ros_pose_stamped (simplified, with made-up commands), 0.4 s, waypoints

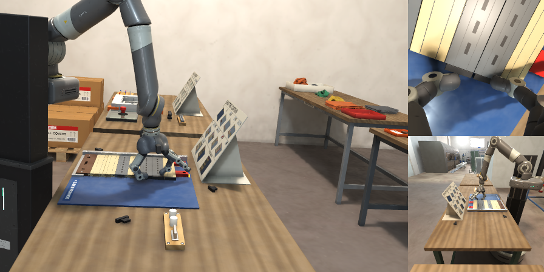R 91 -451 15, 22 -2 -98, 69 -70 17, 44, tips 0 -35 158, 30 124 157, 0 32 160, -30 124 157. Base. Camera -1311 -1025 541, 94 26 -23, 29 -95 9
pose: {position: {x: 0.0909, y: -0.4507, z: 0.0152}, orientation: {x: 0.917, y: 0.383, z: 0.097, w: 0.050}}
gripper: {position: 0.0438}
thumb: {thumb_x: 0.0000, thumb_y: -0.0354, thumb_z: 0.1580}
index: {index_x: 0.0303, index_y: 0.1243, index_z: 0.1570}
middle: {middle_x: 0.0000, middle_y: 0.0317, middle_z: 0.1600}
ring: {ring_x: -0.0303, ring_y: 0.1242, ring_z: 0.1570}
base: {forward: 0.0000, left: 0.0000, turn_left: 0.000}

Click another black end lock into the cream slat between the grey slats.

pose: {position: {x: 0.1011, y: -0.4402, z: 0.0509}, orientation: {x: 0.905, y: 0.412, z: 0.093, w: 0.047}}
gripper: {position: 0.0428}
thumb: {thumb_x: 0.0000, thumb_y: -0.0345, thumb_z: 0.1575}
index: {index_x: 0.0303, index_y: 0.1242, index_z: 0.1570}
middle: {middle_x: 0.0000, middle_y: 0.0320, middle_z: 0.1602}
ring: {ring_x: -0.0303, ring_y: 0.1239, ring_z: 0.1575}
base: {forward: 0.0002, left: 0.0000, turn_left: 0.001}
